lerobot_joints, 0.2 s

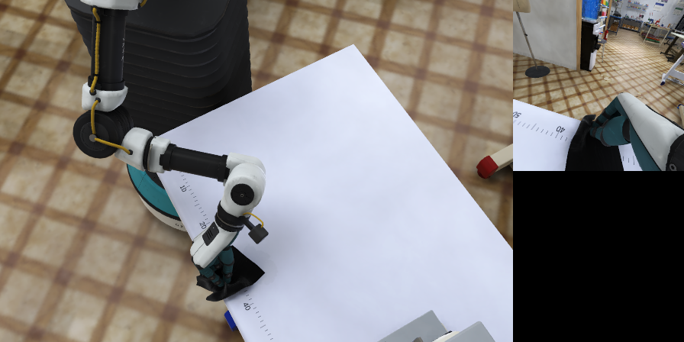R joints -6 43 96 2 -104 148, 307 -598 16, 28 -33 -90, -75 -66 0, 0, tips 15 38 125, 17 51 126, 6 45 63, -10 43 56, -22 42 51. Torso joints 362. Camera 492 -876 1193, -14 41 -90, 96 28 -2
{"j1.pos": -6.1, "j2.pos": 43.3, "j3.pos": 96.2, "j4.pos": 1.8, "j5.pos": -103.6, "j6.pos": 147.9, "grip.pos": 0, "thumb_x.pos": 15.3, "thumb_y.pos": 38.0, "thumb_z.pos": 125.4, "index_x.pos": 16.6, "index_y.pos": 51.2, "index_z.pos": 125.5, "middle_x.pos": 6.1, "middle_y.pos": 45.1, "middle_z.pos": 62.6, "ring_x.pos": -10.0, "ring_y.pos": 42.8, "ring_z.pos": 55.9, "little_x.pos": -21.9, "little_y.pos": 42.1, "little_z.pos": 51.0, "t1.pos": 361.6}

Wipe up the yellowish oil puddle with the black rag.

{"j1.pos": -2.3, "j2.pos": 38.4, "j3.pos": 95.2, "j4.pos": -4.0, "j5.pos": -103.6, "j6.pos": 142.9, "grip.pos": 0, "thumb_x.pos": 20.7, "thumb_y.pos": 81.5, "thumb_z.pos": 100.6, "index_x.pos": 25.7, "index_y.pos": 11.8, "index_z.pos": 99.4, "middle_x.pos": 6.1, "middle_y.pos": 44.8, "middle_z.pos": 63.2, "ring_x.pos": -10.3, "ring_y.pos": 42.5, "ring_z.pos": 56.0, "little_x.pos": -21.3, "little_y.pos": 41.3, "little_z.pos": 51.2, "t1.pos": 361.5}
